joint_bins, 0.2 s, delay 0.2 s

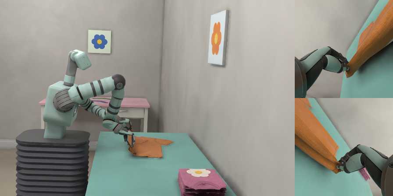R joints 126 20 -135 124 -164 92 -55, 467 -99 70, 28 -21 -94, 95 -10 31, 0, tips 17 28 105, 18 42 105, 4 37 105. L joints 18 67 -37 135 14 -96 103, 460 328 70, 42 33 -84, -87 -10 -48, 0, tips 12 -34 105, 18 -45 105, 4 -38 106. Torso joints 193. Base. Camera 408 -2089 656, 7 99 -14, 100 -7 4

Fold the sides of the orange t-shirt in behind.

122 112 122 126 127 132 142 0 128 128 128 128 128 128 128 128 128 119 126 120 125 112 132 134 0 128 128 128 128 128 128 128 128 128 132 128 128 128
